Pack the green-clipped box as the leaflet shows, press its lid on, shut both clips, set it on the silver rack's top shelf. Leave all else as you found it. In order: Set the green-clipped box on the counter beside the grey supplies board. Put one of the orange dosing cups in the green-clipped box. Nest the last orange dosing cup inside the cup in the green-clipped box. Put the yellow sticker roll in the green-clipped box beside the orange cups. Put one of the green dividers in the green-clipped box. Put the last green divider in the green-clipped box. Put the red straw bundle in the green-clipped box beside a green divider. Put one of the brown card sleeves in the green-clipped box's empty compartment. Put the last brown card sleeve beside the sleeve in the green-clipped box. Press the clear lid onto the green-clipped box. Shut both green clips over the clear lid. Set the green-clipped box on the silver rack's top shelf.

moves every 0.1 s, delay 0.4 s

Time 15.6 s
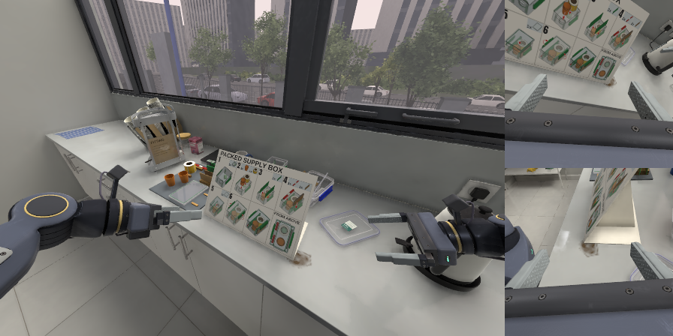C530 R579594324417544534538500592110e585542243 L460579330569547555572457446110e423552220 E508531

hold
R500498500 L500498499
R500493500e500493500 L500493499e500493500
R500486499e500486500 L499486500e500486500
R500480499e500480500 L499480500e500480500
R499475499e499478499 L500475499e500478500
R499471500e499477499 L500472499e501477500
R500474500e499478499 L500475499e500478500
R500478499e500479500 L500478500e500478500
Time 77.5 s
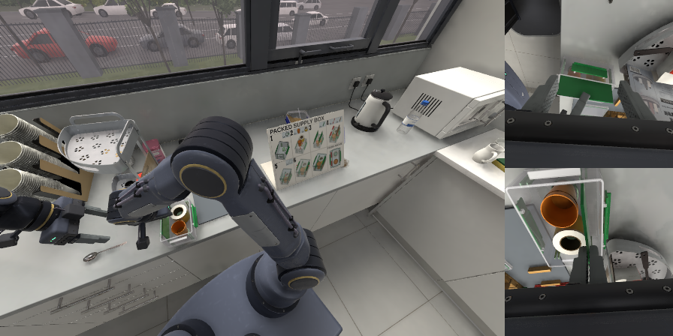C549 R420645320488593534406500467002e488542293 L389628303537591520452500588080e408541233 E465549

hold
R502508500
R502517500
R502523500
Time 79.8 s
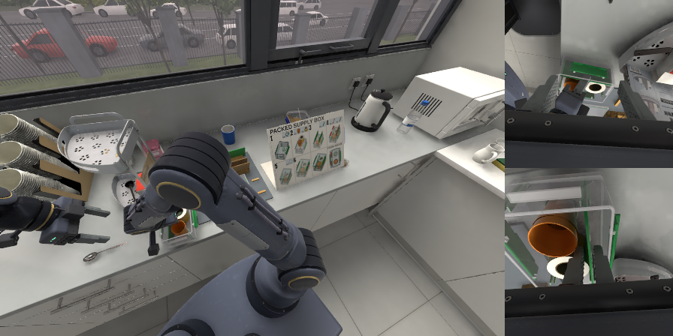C549 R420658320488593534406500466013e480547291 L389628303537591520452500588080e408541233 E465549

R521471540500519500500
R523478545501521500500
R524484547501522499500
R525489547501523500500e502504516
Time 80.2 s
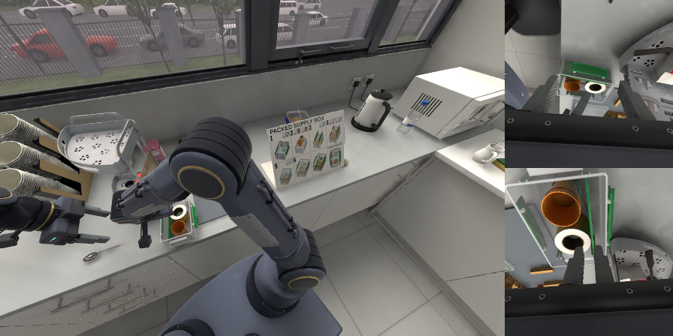C549 R421643323489593535404500471013e489541293 L389628303537591520452500588080e408541233 E465549

R526493549500524500500
R526496550500524500500
R525498550501524500500
R525500549501524500500
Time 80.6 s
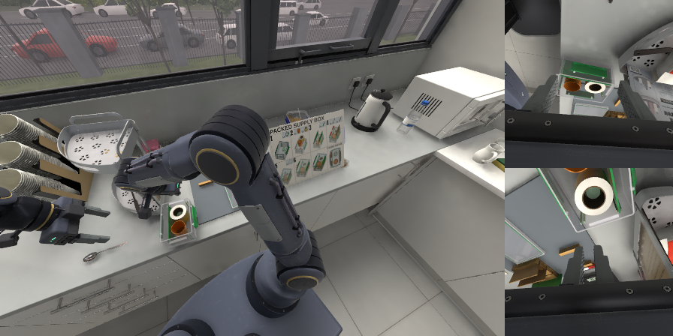C549 R429634340500593537400500499013e494540297 L389628303537591520452500588080e408541233 E465549

R525501547501524500500
R526502548501524500500
R525502548500524500500
R525502548500524500500
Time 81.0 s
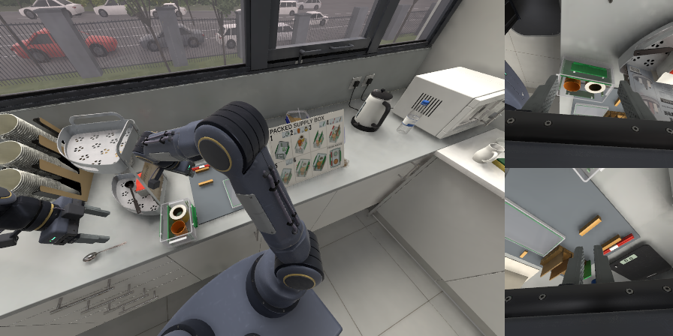C549 R441632363514593534407500537013e492544306 L389627303537591520452500588080e408541233 E465549

R525502548501524499500
R525502547501523500500
R523502544501522500500
R520502538501519500500
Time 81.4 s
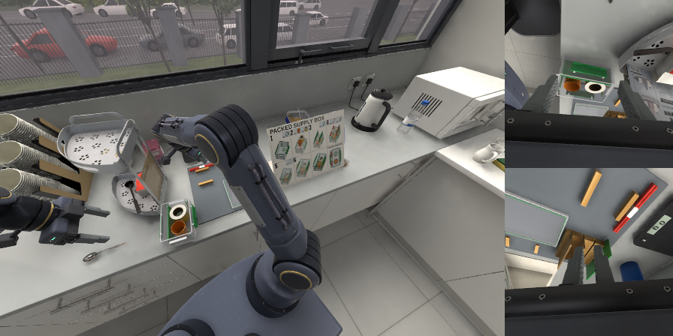C549 R449632380524593529422500563013e489549314 L389627303537591520452500588080e408541233 E465549

R515502528500514500500
R511500520500510500500
R507500510501506500500
R503500503
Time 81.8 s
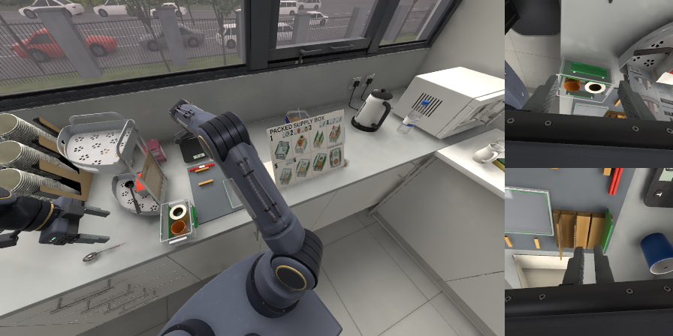C549 R460634402533592519450500587013e485564329 L389627303537591520452500588080e408540232 E465549

hold
hold
hold
hold
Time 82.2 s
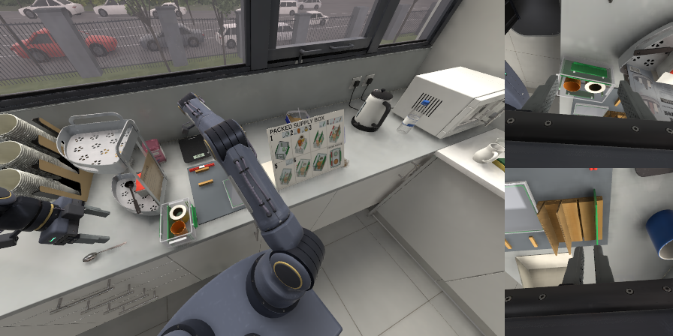C549 R463634409535592514462500592013e484569334 L389627303537591520452500588080e408540232 E465549

R501499499
hold
R501499498
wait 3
R507507504500500500511
R513515510
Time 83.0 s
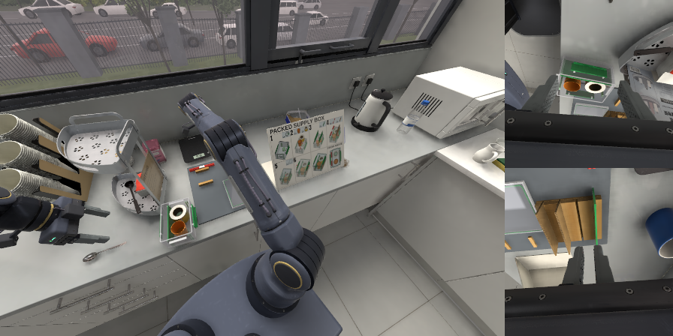C549 R463634409535592515462500592013e484569334 L389627303537591520452500588080e408540232 E465549

R521525516499500500500
R523529518
R520534515
R513534509500500501500
R506529503
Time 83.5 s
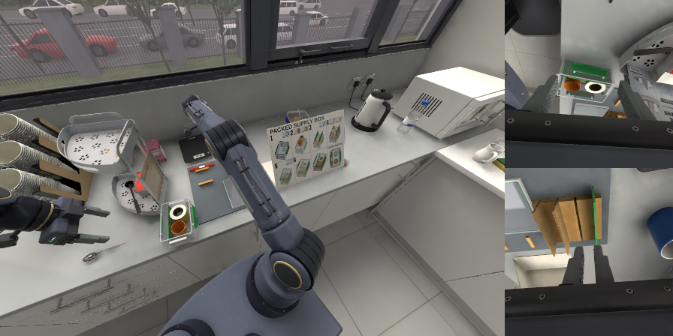C549 R466637411536592515462500592013e485570336 L389627303537591520452500588080e408540232 E465549

R503522500
R501512499
hold
hold
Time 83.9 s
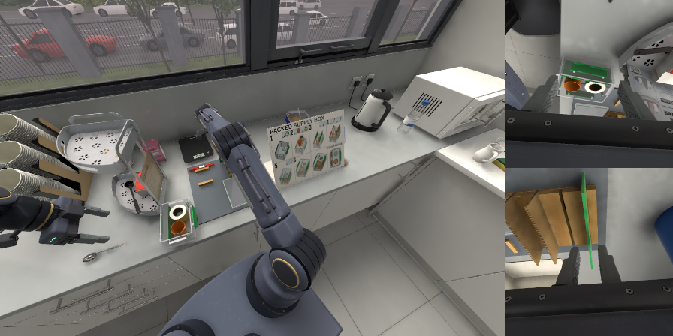C549 R473650417535593514462501592024e487576341 L389627303537591520452500588080e408540232 E465549

hold
R501499499500500500476
hold
hold
